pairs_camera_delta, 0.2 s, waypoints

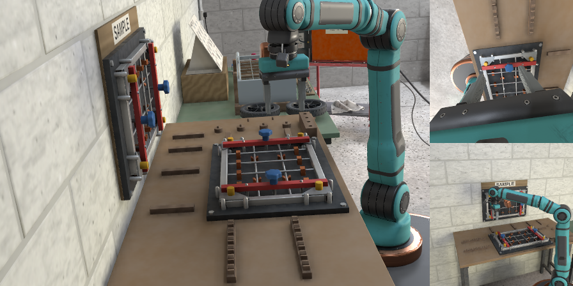R 169 -87 1280, 8 93 35, -99 10 -6, 70. Camera 663, -8 -94 -34

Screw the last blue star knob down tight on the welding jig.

position x=+0 y=-4 z=-4 rotation rx=-0.1 ry=+0.1 rz=-0.1
